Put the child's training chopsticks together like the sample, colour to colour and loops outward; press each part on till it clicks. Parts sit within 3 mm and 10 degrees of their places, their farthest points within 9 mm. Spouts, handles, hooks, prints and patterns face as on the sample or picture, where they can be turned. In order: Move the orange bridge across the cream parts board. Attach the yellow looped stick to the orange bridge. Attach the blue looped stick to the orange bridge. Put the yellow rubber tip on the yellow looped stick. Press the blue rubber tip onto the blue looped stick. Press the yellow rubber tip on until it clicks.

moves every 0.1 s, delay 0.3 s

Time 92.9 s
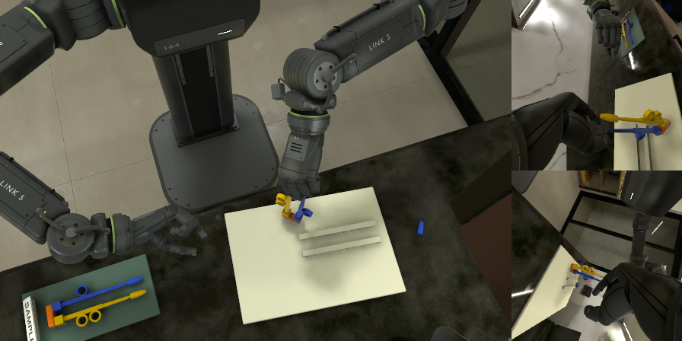C566 R475687299580546461546496589010t513523604i513556606m505536562r492534556l482533550e377644340 L522674319536590475552503585010t513477604i513444605m505463562r492466556l482467549e578636397

L497473504
L498482503
hold
hold
hold
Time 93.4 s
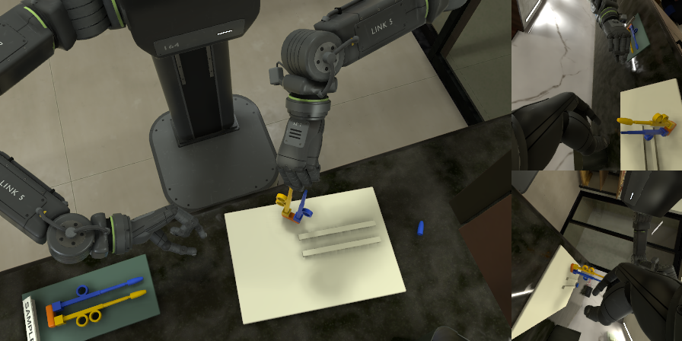C566 R475687299580546461546496589010t513523604i513556606m505536562r492534556l482533550e377644340 L521665320535590475552503585010t513477604i513444605m505463562r492466556l482467549e577632397

hold
B500501500
B503507496
B507519489
B513533481
B518544475
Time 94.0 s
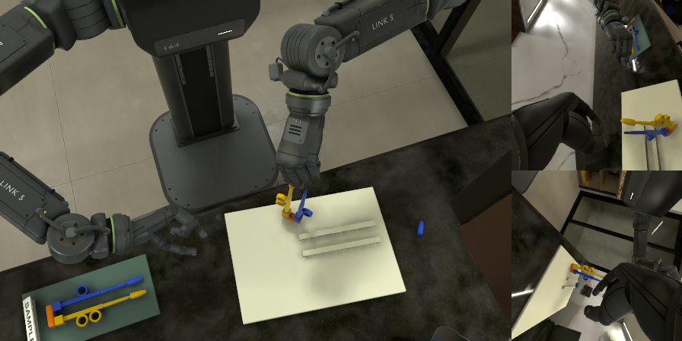C566 R475687299580546461546496589010t513523604i513556606m505536562r492534556l482533550e377644340 L521662320536590475552503585010t513477604i513444605m505463562r492466556l482467549e577631398

B522553470
B524558467
B524558467
B523555469
B520548472
